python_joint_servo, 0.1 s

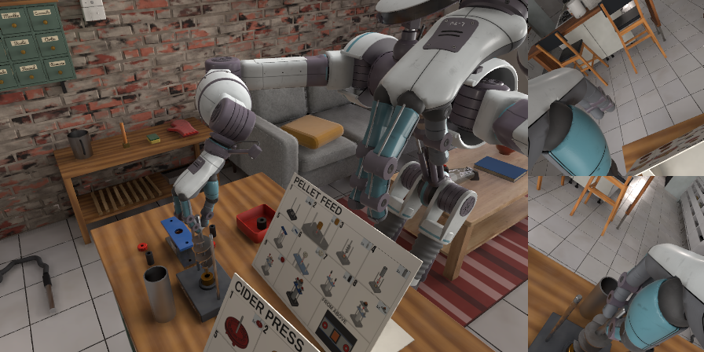R joints 114 27 -87 100 -124 80 -107, 777 47 238, 0 1 -100, 100 6 0, 0, tips 21 51 152, 34 71 155, 9 63 153. L joints 122 67 -53 92 73 -103 28, 679 524 576, 0 0 -100, -98 -19 0, 119, tips 21 14 152, 30 -130 154, 6 -130 154. Torso joints 478. Base. Camera 989 773 793, -40 -76 -51, -87 48 -3
right.servo_j([1.983, 0.469, -1.521, 1.753, -2.167, 1.404, -1.874])
right.gripper.move(0.000)
right.move_thumb(0.021, 0.051, 0.152)
right.move_index(0.034, 0.071, 0.155)
right.move_middle(0.009, 0.063, 0.153)
left.servo_j([2.123, 1.165, -0.922, 1.599, 1.273, -1.805, 0.488])
left.gripper.move(0.119)
left.move_thumb(0.021, 0.014, 0.152)
left.move_index(0.030, -0.130, 0.154)
left.move_middle(0.006, -0.130, 0.154)
torso.move(0.478)
base.move(0.000, 0.000, 0.000)

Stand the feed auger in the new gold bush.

right.servo_j([1.978, 0.466, -1.524, 1.752, -2.173, 1.400, -1.870])
right.move_thumb(0.022, 0.062, 0.148)
right.move_index(0.032, 0.063, 0.152)
right.move_middle(0.009, 0.060, 0.151)
